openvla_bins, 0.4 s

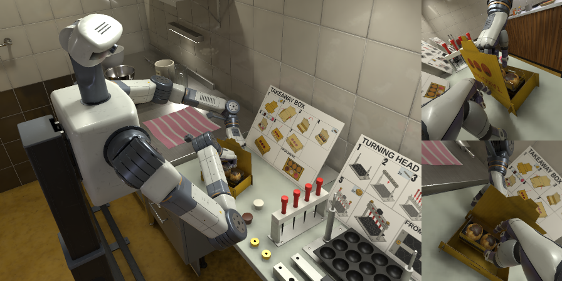R 48 122 1398, 6 83 55, 66 -45 61, 19, tips 17 38 125, 15 101 124, 6 44 74, -10 40 66, -21 39 59. L 78 83 1513, -17 94 31, -37 -35 86, 54, tips 15 0 124, 15 -95 126, 6 -43 74, -10 -40 66, -22 -39 59. Base. Camera 953, -6 -83 -55

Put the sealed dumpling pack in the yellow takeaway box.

132 143 142 128 128 128 12 128 128 128 128 128 128 128 128 128 128 128 128 128 128 128 128 128 128 128 128 128 145 128 128 128 128 128 128 128 128 128 128 128 128 128 128 128 128 128 128
